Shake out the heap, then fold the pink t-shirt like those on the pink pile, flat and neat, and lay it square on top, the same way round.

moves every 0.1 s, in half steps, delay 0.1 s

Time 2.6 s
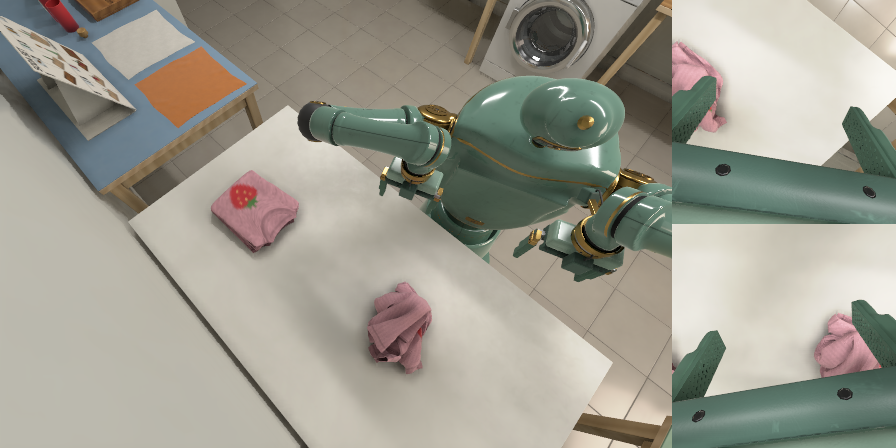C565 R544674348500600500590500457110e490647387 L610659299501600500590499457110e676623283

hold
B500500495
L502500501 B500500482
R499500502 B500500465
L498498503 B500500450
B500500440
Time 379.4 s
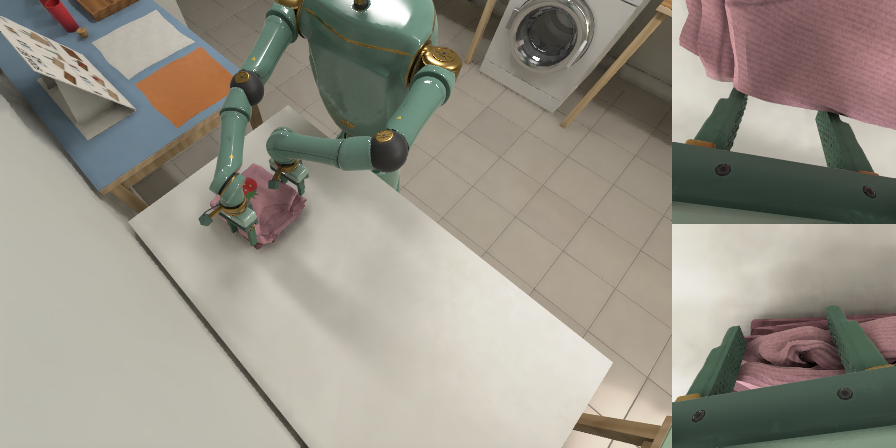C565 R430721344496597475419511557070e441660429 L467723386500600499419500559059e530644362

hold
R498498496497500500500 L502498504
R493496490492500501500 L505496506
R491494486489500502500 L507492510
R489488484489500502500 L507488510
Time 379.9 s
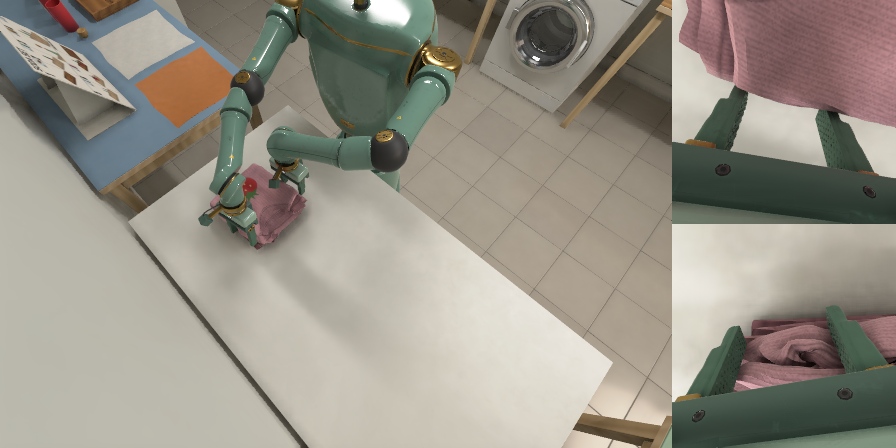C565 R429720343495596472419512557070e439660430 L468723387500600499419500559059e531644362

R490476487489500502500 L507478508
R492464491489500502500 L505466506
R490456500 L497454510
R488450506 L492448511
R489448512 L485448506
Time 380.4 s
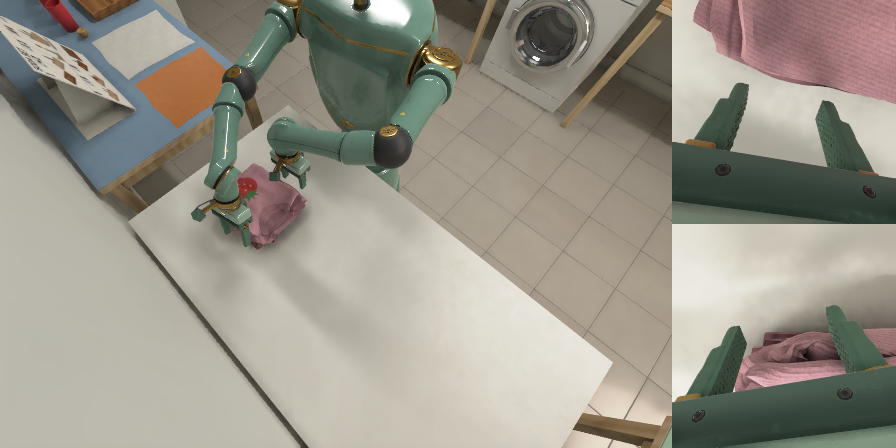C565 R426713341494593464419516556070e435657432 L468716389499600499419500559059e532640362

R494452515 L484454501
R498464516 L484464498
R502478514 L486476495
R503488510500500500500 L494488495
L498496499
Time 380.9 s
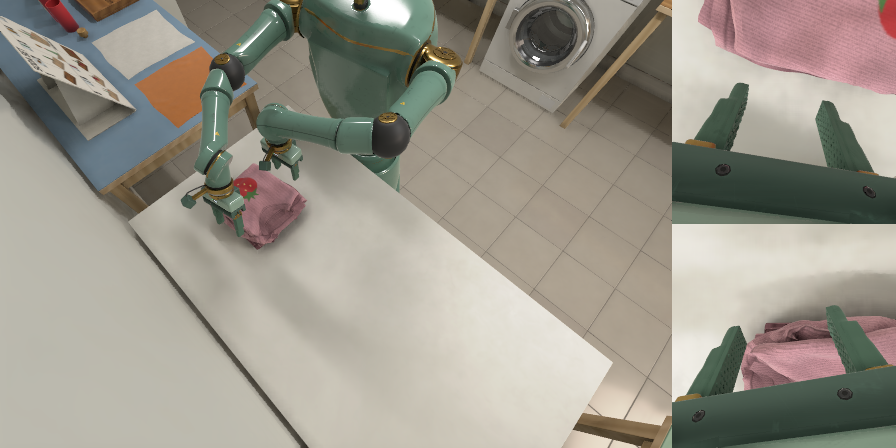C565 R425703344494593464418516556070e428651436 L464705389500600499419500559059e530634365

hold
hold
R502500511504500501503 L490500500
R502500524508500499494 L478500499498500503500
R503502537513502500500 L467504501495500504500
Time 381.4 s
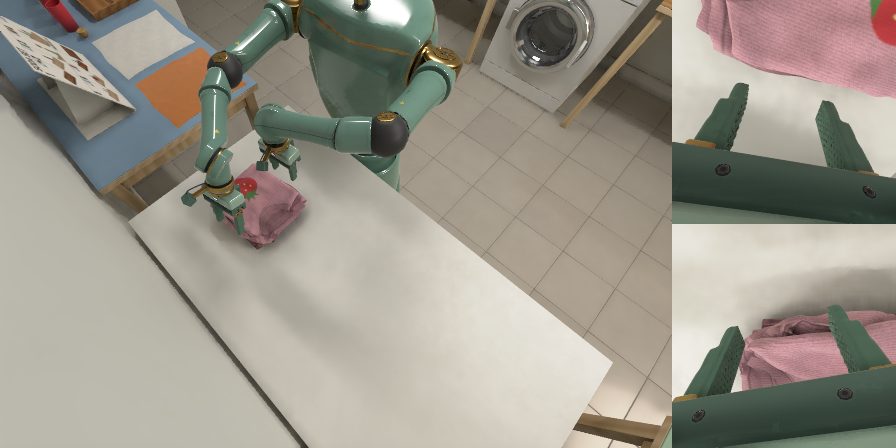C565 R425702347494594467419514556073e426650437 L461705388499600499419500559059e528634366

R503504542517502500488 L463506500494500505500
R503506540520500500500 L464508498492500507500
R502508534518500499500 L470510497492500507500
R501514526514500498500 L477516501494500505500
R498520519510500500500 L483522502
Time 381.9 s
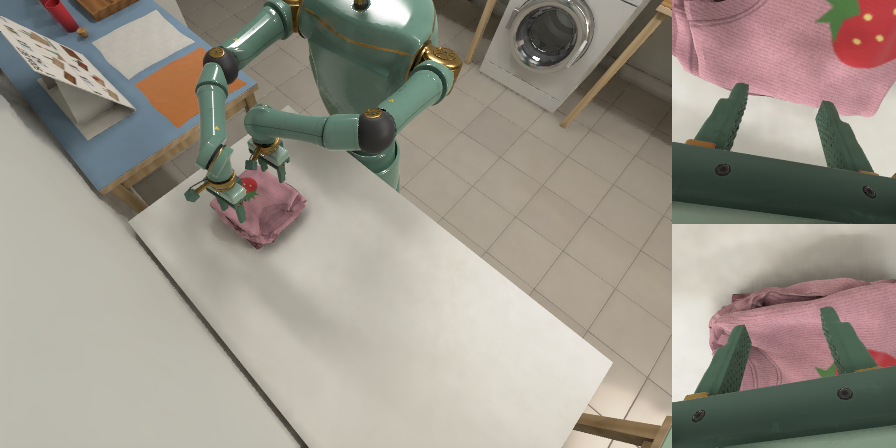C565 R426704356494598481419506558061e425649438 L453707387495600493419500559059e523635369

R498530513 L488530503
R498538509 L490536503
R499538504500500500503 L493534502
R500528503 L499526502
R502514501500500500494 L502512501
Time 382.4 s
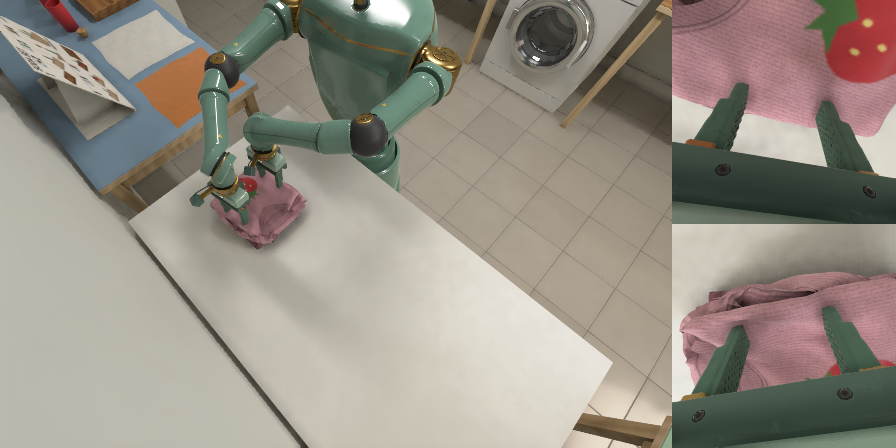C565 R425714358494599484419504558064e424653438 L450717388494600492419500559059e519641371

R502504501 L502504501
hold
hold
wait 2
R499500502500500500505
L502502501
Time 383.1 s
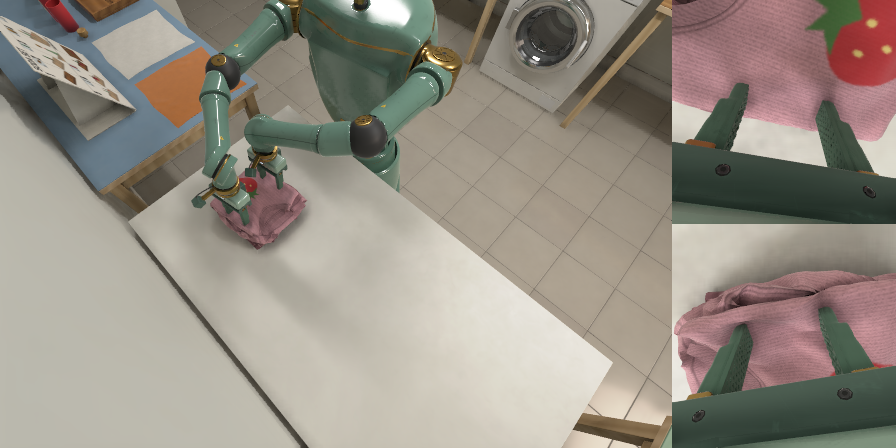C565 R425715358494599484419504559063e424654438 L450717388494600492419500559059e519642371

R502502501500500500495
R502504501 L502502501
R502504501 L500502500
R500504500
hold
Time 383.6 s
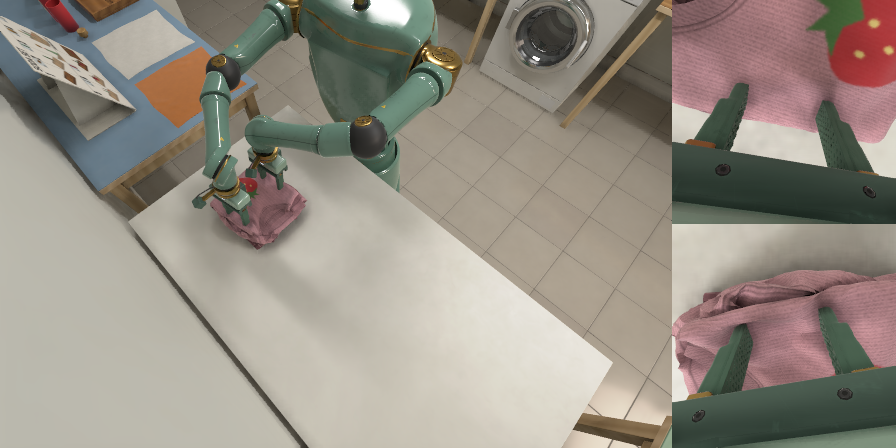C565 R425716358494599484419504559058e424654438 L450718388494600492419500559059e519642371

R502502501 L502502501
R502502501498500499505
R500504500 L502502501
R500502500500500500495 L499502502
hold
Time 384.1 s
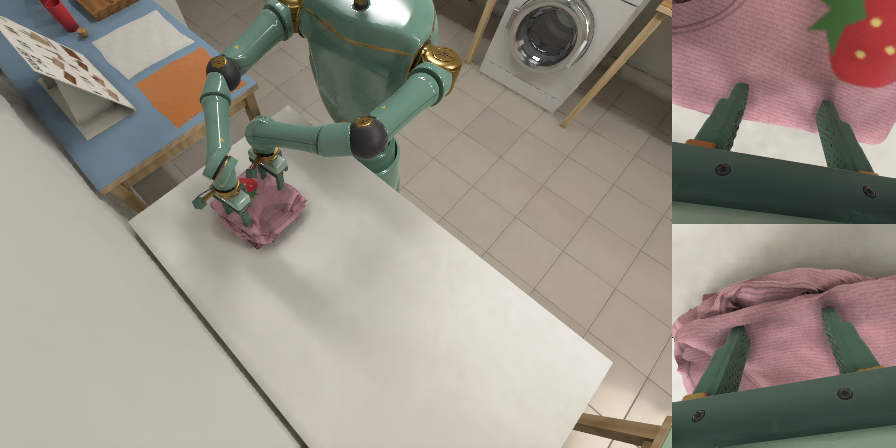C565 R425717358494599484419505558059e424655438 L450719388494600492419500559059e519643371

R502500501 L502502501
R502502501 L502502501
R500504500 L500502500
R500502500 L500502500
R502500501500500500505
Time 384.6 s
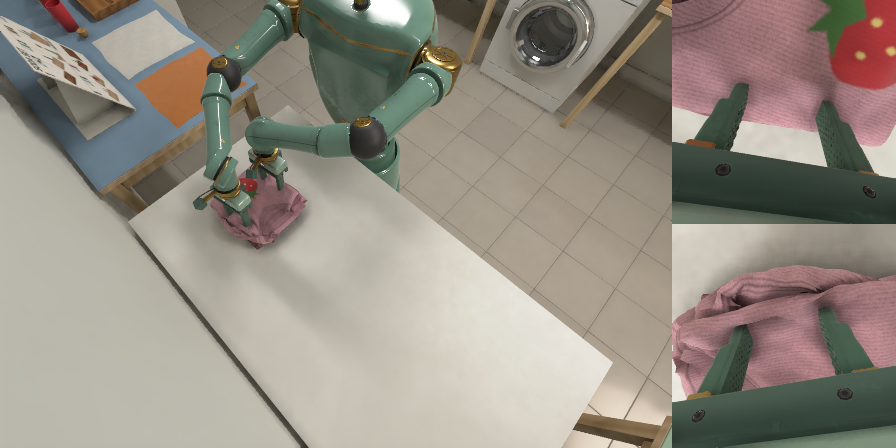C565 R425718358494599484419505559058e425656438 L450719388494600492419500559059e519643371

hold
R500500500500500500497
hold
hold
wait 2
R502486501 L500488500
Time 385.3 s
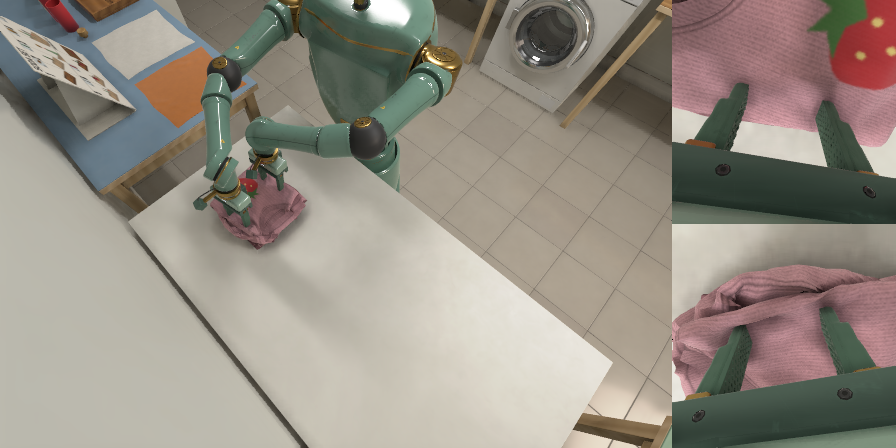C565 R425718358494599484419505559060e425656438 L450720388494600492419500559059e519643371

R499472502 L500474500
R499460502499500502500 L502462501497500500500
R499454504497500500500 L500456503494502501500
R495456506494500501500 L496458502489500504500
R493464510492500504500 L490466503481500508500
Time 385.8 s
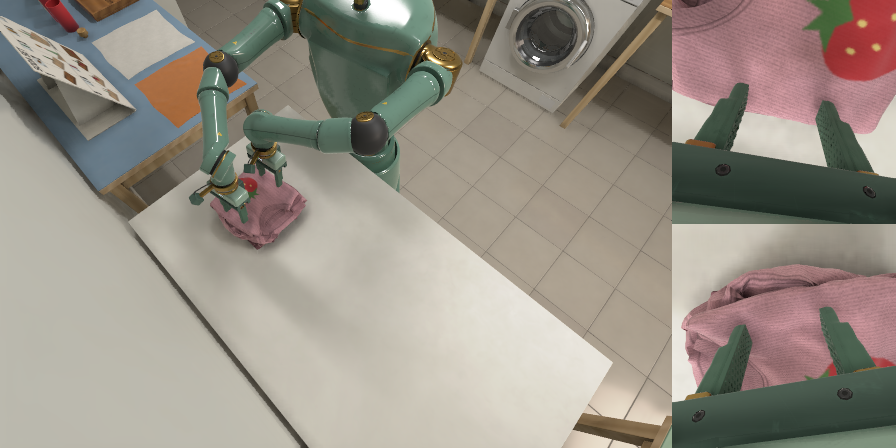C565 R425709358494598482419505558060e422650440 L450711388493599489419501559059e519637371

R488470513490500503500 L482472507476500509500
R484474518490500503500 L477476511477500508500
R484482518493500502500 L479484512482500507500
R489490514494500501500 L483490510485500506500
R494494508 L491496506
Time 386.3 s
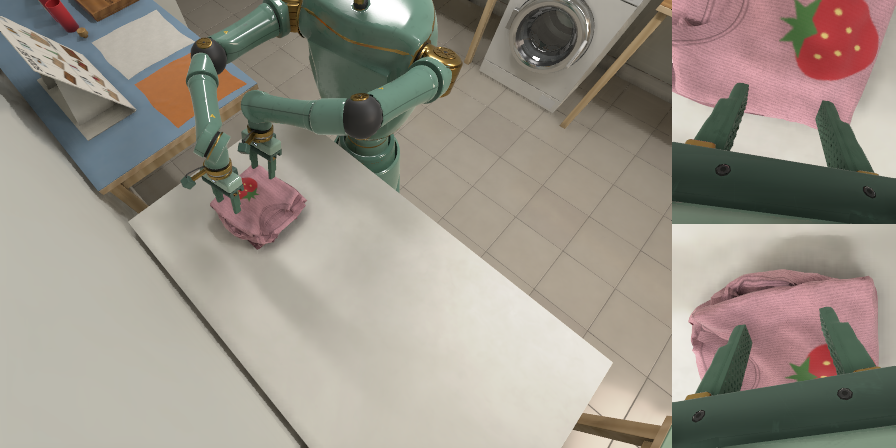C565 R421702362491596475419507558060e414647447 L445705390486595471419506558059e515631378

R498498503499500502500
hold
hold
R497498500501506496503 L506496495499506502500
R496496499500514493497 L512492487499514504503
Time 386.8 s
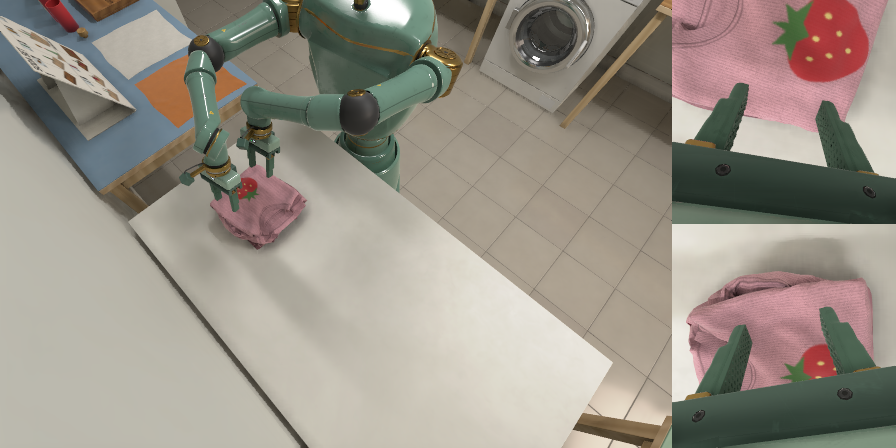C565 R420702363490596474419508558060e414647448 L444705390485594469419506559059e515631377

R494496495500522490500 L518490476499522504500
R492496494502526487497 L521488471499528504493
R491496496504530485500 L521488468500532507500
R491496496501530486500 L519488467498532509500
R492496494501530486500 L519490467500532507500
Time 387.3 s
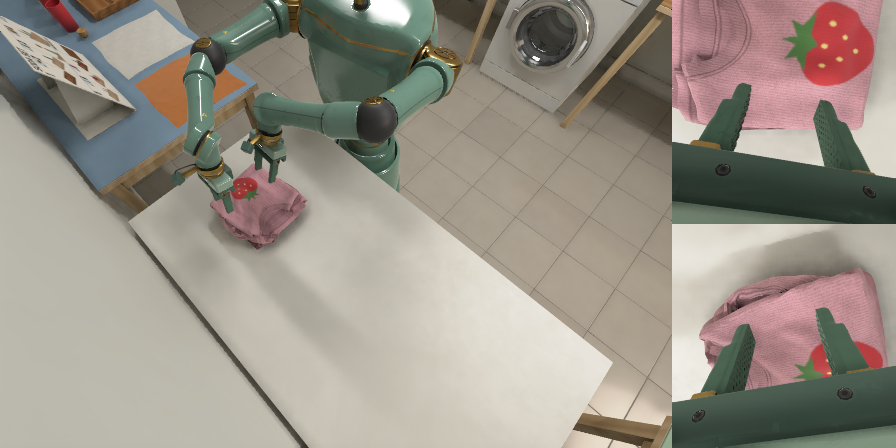C565 R418701361496597477436515575054e416648446 L449702383473592473436503576055e528629368

R494496495501530486496 L517492468498532506500
R494498495501530486500 L515494466498530506500
R494498495501530486500 L514494468500530507496
R494498495502530484500 L512494467500532507500
R496498495502530484495 L511494466498532509496
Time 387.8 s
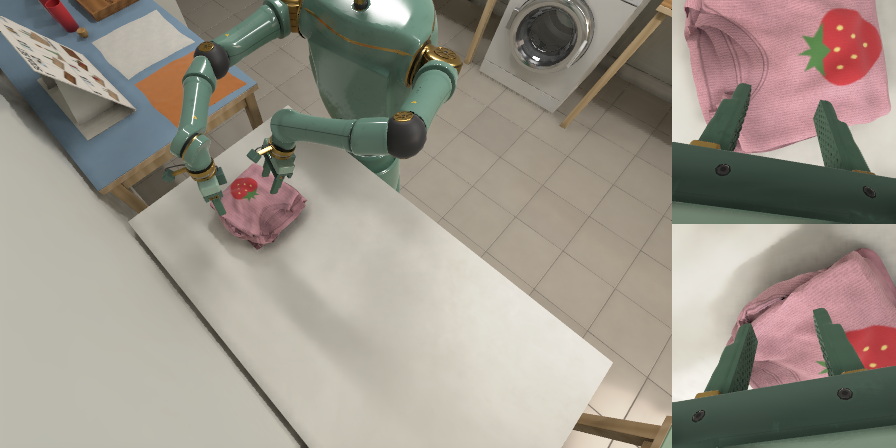C565 R416701360503598478459521589050e418649444 L453701375461590481458501591054e539631361

R496498495501530486500 L511494468498532509500
R496498495502530487500 L510496470498532506500
R498498496502530487500 L507498468498530506500
R500500497501530486496 L505498466498530509497
R498500496501530486500 L503500465498532509500
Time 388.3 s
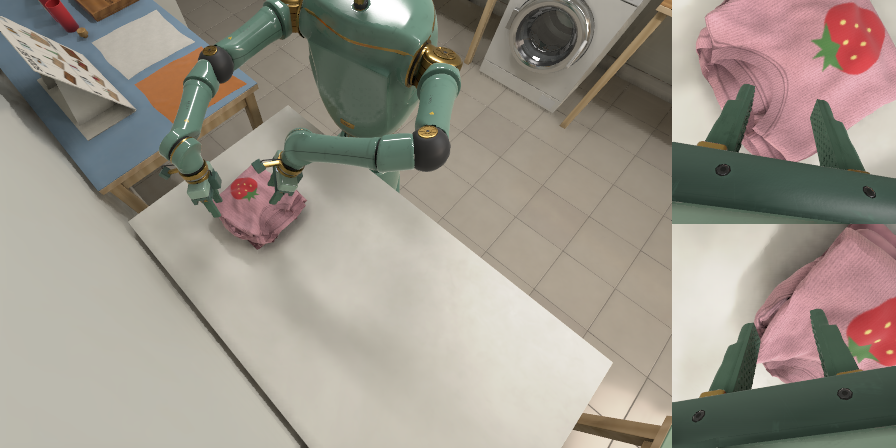C565 R415701358511597478492523597041e420651441 L456700365451587495489500599047e553636355

R498500496501530486500 L500502463500532507500
R499500494501530486500 L497504460500532507500
R499502494501530486496 L494504461497532508497
R501502496502530484500 L493504460497532508507
R501502496502530484500 L489508457498530506500
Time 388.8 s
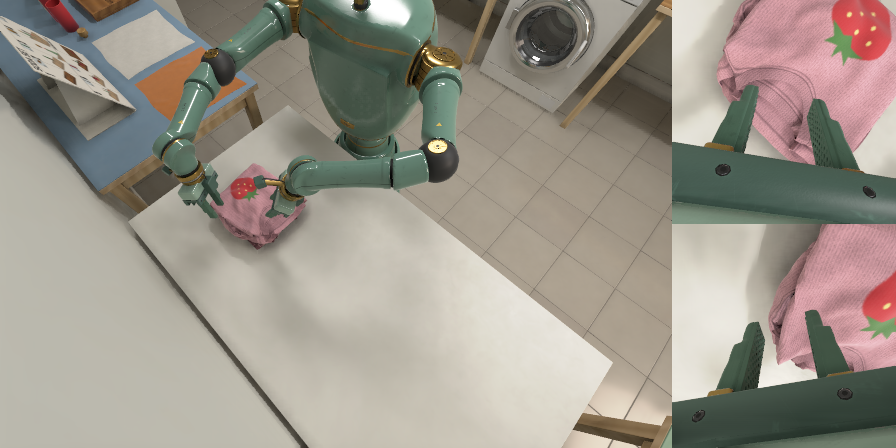C565 R415701357518595475523521595037e422652440 L455701355446583510520501598044e556644353

R502502494501528486500 L488510456498532506500
R502504494501530486496 L486510455497532508497
R501504496501530486500 L485510454497532508507
R501502496501528486500 L484510458497530508500
R502500497501522488500 L485510466498526506500
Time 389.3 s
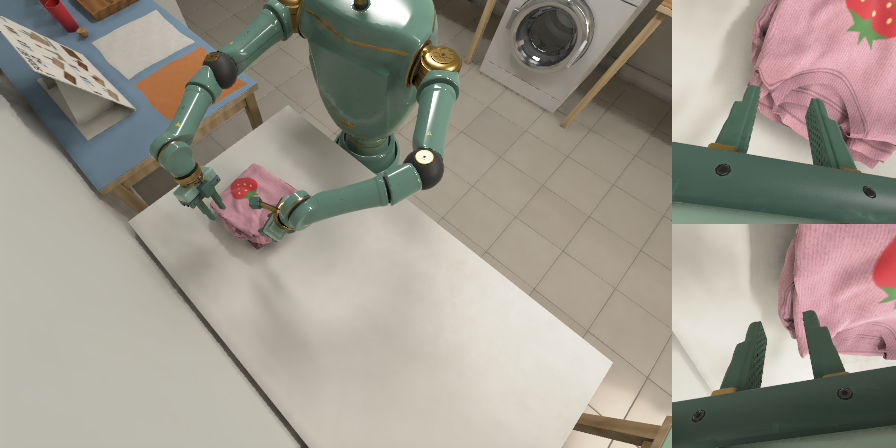C565 R415702355523593471549515586033e422654440 L452704343446581524545504589041e549651355

R504502498502518491500 L489508474499518504500
L495502486
L501500496499502502500
hold
hold
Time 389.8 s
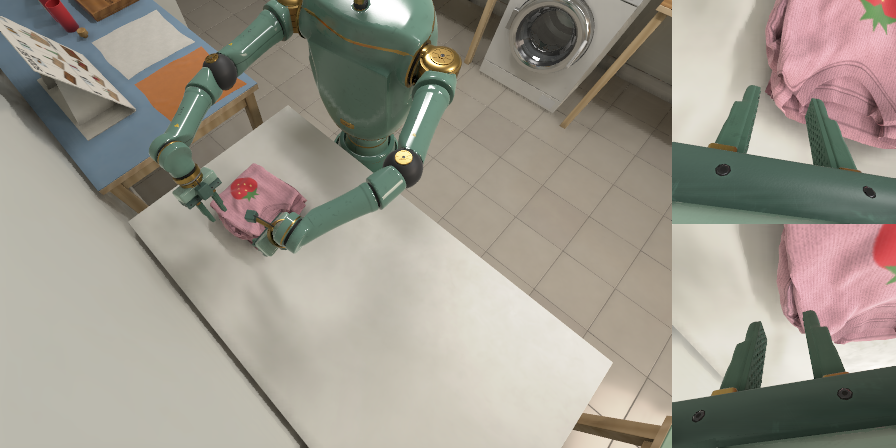C565 R415703354526591469561510579033e421655441 L450705337447579531557506582041e540654358

L495504504498500499497
L490510507498500499493
L486518509
L482522511499500502496
L479524512
